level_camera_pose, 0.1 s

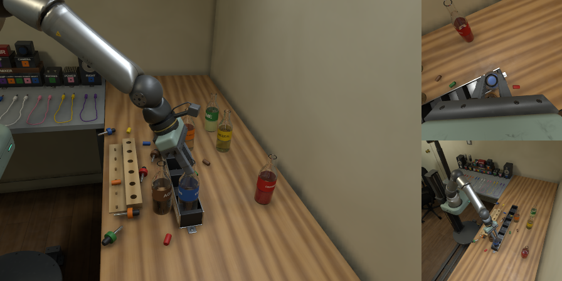R -15 473 618, 49 87 -5, -9 -1 -100, 25. Base. Camera 655, 5 53 85, 100 -9 0
R496618405549587495491499400025 B500500500

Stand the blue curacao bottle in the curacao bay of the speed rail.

R496622404549587495491500400000
